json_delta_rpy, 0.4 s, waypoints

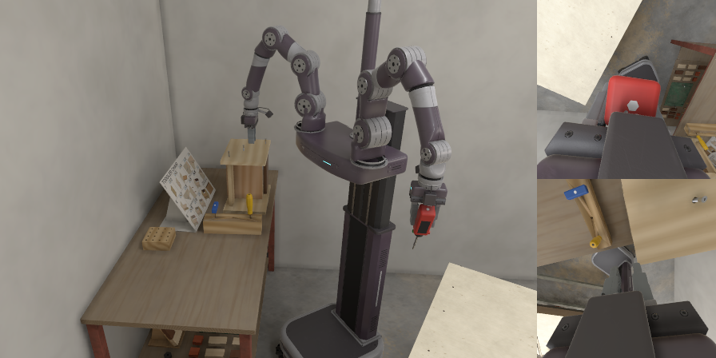R 205 -446 1181, 0 0 -100, -59 -81 0, 22. L 88 477 1219, 0 0 -100, 77 -64 0, 46. Base. Camera 1005 1208 1908, -42 -79 -45, -88 47 0

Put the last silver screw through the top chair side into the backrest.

{"right": {"position": {"x": -1.3, "y": 0.8, "z": 0.8}}, "left": {"position": {"x": -1.4, "y": 0.8, "z": 1.0}, "rotation": {"roll": 0.0, "pitch": -0.1, "yaw": 0.0}, "grip": 0.38}, "base": {"forward": -31.8, "left": -22.7, "turn_left": -8.0}}
